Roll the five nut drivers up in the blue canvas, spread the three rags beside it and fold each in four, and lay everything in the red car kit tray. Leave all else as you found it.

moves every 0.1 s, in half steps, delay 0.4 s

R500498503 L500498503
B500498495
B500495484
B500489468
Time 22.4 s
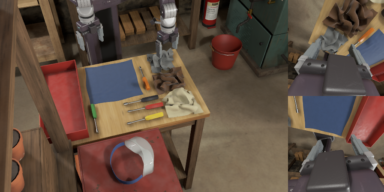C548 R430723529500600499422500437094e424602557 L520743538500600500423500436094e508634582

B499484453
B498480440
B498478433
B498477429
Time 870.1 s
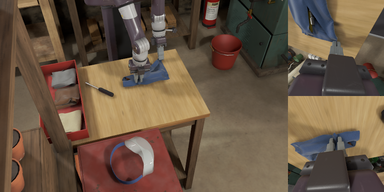C548 R483767512491599507403493476014e462660548 L514769556507595470478531593002e510646583

R503502503500500500497
hold
R502502504
hold
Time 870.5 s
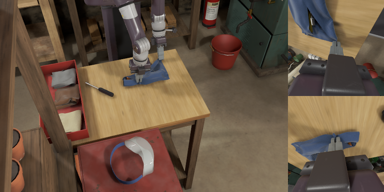C548 R484767512491599507403493476004e463660548 L514769556507595470478531593002e510646583

hold
R497500503498500499504
hold
hold
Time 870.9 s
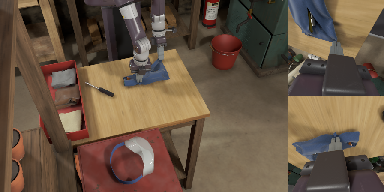C548 R484767512491599507403493476002e463660548 L514769556507595470478531593002e510646583

hold
hold
hold
R498494506
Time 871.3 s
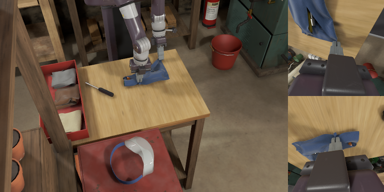C548 R484767512491599506403493476002e463659548 L514769556507595470478531593002e510646583

R497484510
R497474510
R495472512
R495474512
R495480509
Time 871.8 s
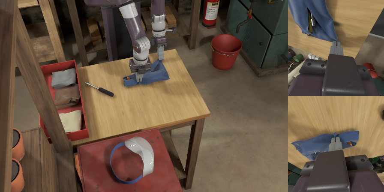C548 R484767513491599506403493476002e463659548 L514770556507595470478531593002e510646583

R496488505
hold
hold
hold
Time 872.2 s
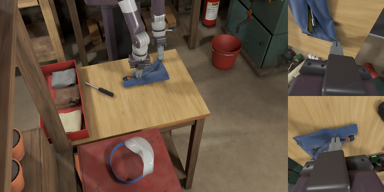C548 R483761515491599506403493476002e462653549 L514769556507595470478531593002e510646583

hold
R492488506500500497500
R485478511500500494500
R477472518499502492500
R475470521499502492500
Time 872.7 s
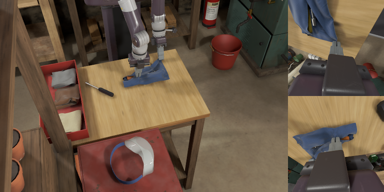C548 R483761515491599506403493476002e462652550 L514769556507595470478531593002e510646583

R473474522498500493500
R474480525497500495500
R475488526495500496500
R477496525496500499500
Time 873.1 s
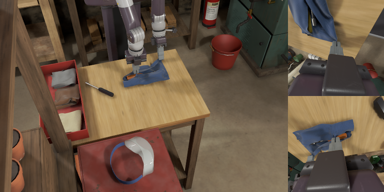C548 R480756518496600506403497477002e460646550 L514770556507595470478531593002e510646583

R477500528496500499500
R477500530496500499500
R477500530494500500500
R478502529494500500500
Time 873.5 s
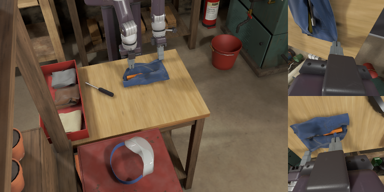C548 R475753523500600503403501476002e455638553 L514769556507595470478531593002e510646583

R481504529494500498500
R481504529494500498500
R481508529493500499500
R484516528493500499500
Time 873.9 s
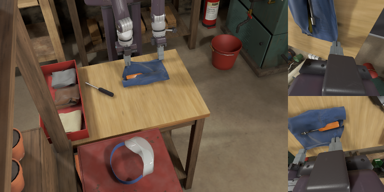C548 R470754528500600499403500476002e454634555 L514769556507595470478531593002e510646583

R484526528493500499500
R485530527493500499500
R487532528491500498500
R487532525493500496500
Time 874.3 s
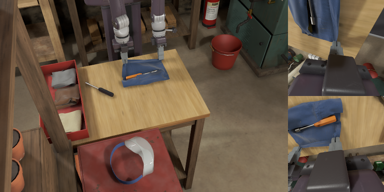C548 R466756534502600494403500476002e453633558 L514769556507595470478531593002e510646583

R489528519494500498500
R491522516
R495510509
hold
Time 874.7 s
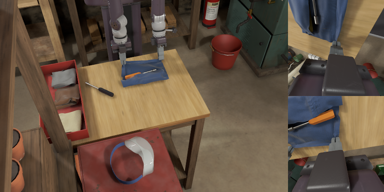C548 R464763539503599488403500476002e451639564 L514770556507595470478530593002e510646583

hold
hold
hold
hold
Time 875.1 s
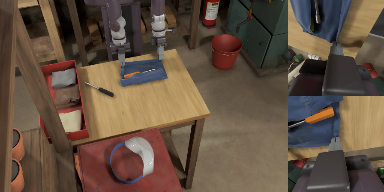C548 R462767541504599486403500476002e448644569 L514769556507595470478531593002e510646583

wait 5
R500498503498500499500
hold
hold
R499498502
hold
hold
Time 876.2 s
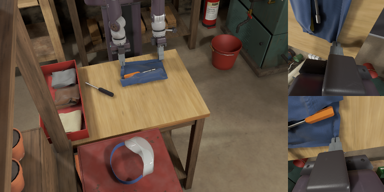C548 R462766542504599486403500476002e447644569 L514769556507595470478531593002e510646583

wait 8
R499498502500500500510 L499498504500500500510
R499498502500500500516 L499498504500500500514
L498496506
R499494502500500500503 L498494506500500500504
R500484500503500503500 L499484507
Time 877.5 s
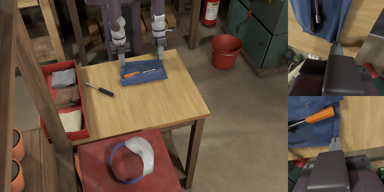C548 R462766542504599485403501476002e447644570 L514769556507595470478531593002e510646583

R502476501506500502503 L499474507503500500504
R500470503509500502500 L498468506504500501500
R499468502509500502500 L499466504506500502500
R498474499509498502500 L500470500506500502500
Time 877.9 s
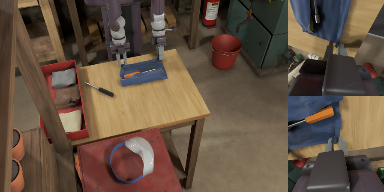C548 R462766542504599486403501476021e447644569 L513769557507595470478530593020e509645583

R497480497506494502505 L500476497507500501504
R497484495504488501500e507490485 L501480493507500501500e503482500
R499484492504482501500 L502482491506500502503
R499484489503478503500 L502482488506500502500
